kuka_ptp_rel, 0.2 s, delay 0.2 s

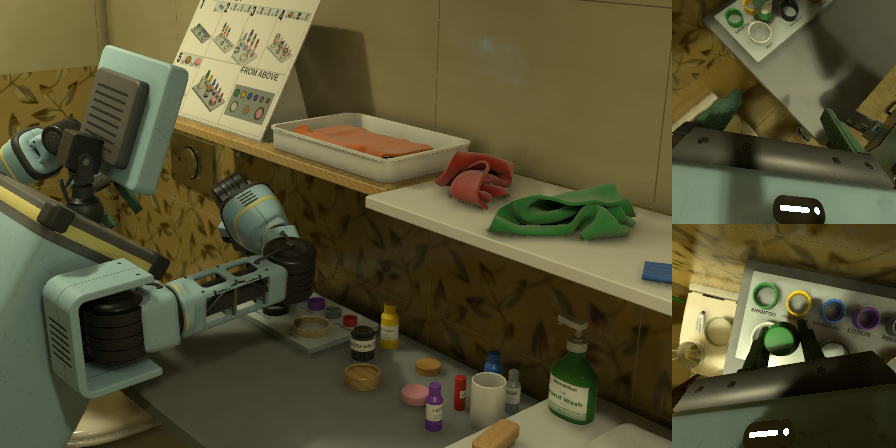R joints 127 6 -79 87 66 -85 55, 587 83 99, 45 21 -87, 43 -90 1, 37. L joints 94 83 -14 140 119 -82 8, 354 257 206, 35 -51 -79, -82 -58 0, 110. Torso joints 266. Base. Camera -514 -1551 832, 60 74 -31, 78 -63 0

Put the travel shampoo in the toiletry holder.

R: PTP_REL {A1 -0.03, A2 -4.43, A3 0.38, A4 -8.88, A5 0.27, A6 2.41, A7 -5.51}
R: GRIP(31.1)
L: PTP_REL {A1 0.06, A2 -0.08, A3 -0.03, A4 0.00, A5 -0.03, A6 -0.06, A7 0.06}
